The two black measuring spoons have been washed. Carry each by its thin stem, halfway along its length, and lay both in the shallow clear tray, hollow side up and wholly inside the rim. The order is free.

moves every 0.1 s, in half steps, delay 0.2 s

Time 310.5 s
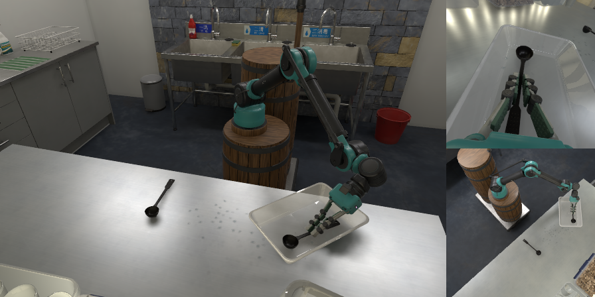C534 R568686415426555461453500588009

R498496502500500500527
hold
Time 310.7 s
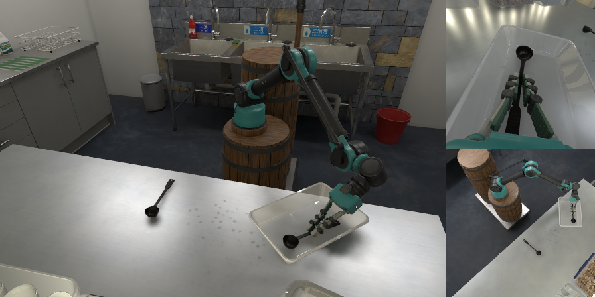C534 R568686415426555461453500588009

hold
hold
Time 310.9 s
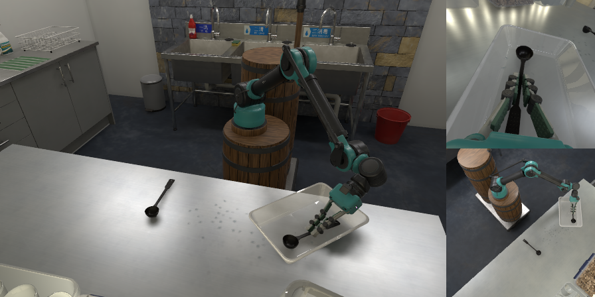C534 R568686415426555461453500588009

hold
hold
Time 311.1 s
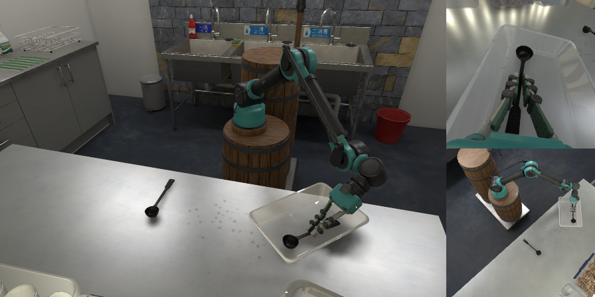C534 R568686415426555461453500588010

hold
hold
